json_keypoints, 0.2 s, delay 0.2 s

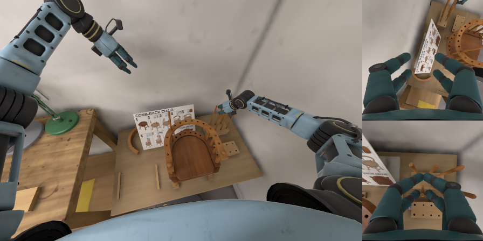R 591 -344 304, 48 6 -88, 13 -99 0, 0, tips 19 -5 131, 19 8 132, -19 13 131, -19 -13 131. L 646 140 616, 17 -45 -88, -93 -37 0, 42, tips 18 29 131, 19 -29 131, -19 -29 131, -19 29 131. Base. Head -8 54. Camera 127 -11 895, 57 -8 -81, -14 -99 0
{"right": {"points": [533.3, -351.5, 409.4, 589.3, -334.4, 304.2, 591.9, -354.2, 304.2], "thumb": [18.6, -5.5, 131.5], "index": [18.6, 8.2, 131.8], "middle": [-18.6, 12.7, 131.3], "ring": [-18.6, -12.7, 131.1]}, "left": {"points": [624.9, 193.5, 721.1, 616.9, 128.6, 615.8, 674.6, 151.3, 615.7], "thumb": [18.5, 29.0, 131.0], "index": [18.6, -29.2, 130.9], "middle": [-18.6, -29.3, 130.8], "ring": [-18.6, 29.0, 131.0]}, "base": [0.0, 0.0, 0.000], "head": [-0.139, 0.948]}

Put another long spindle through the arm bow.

{"right": {"points": [533.6, -351.8, 440.3, 589.7, -334.6, 335.1, 592.2, -354.4, 335.1], "thumb": [18.6, -0.9, 129.5], "index": [18.6, 3.3, 128.7], "middle": [-18.6, 6.8, 129.3], "ring": [-18.6, -6.7, 129.2]}, "left": {"points": [624.7, 193.7, 721.1, 616.7, 128.7, 615.8, 674.6, 151.4, 615.8], "thumb": [18.5, 29.8, 131.0], "index": [18.6, -29.7, 130.8], "middle": [-18.6, -29.8, 130.8], "ring": [-18.6, 29.1, 130.9]}, "base": [-0.1, 0.0, 0.000]}
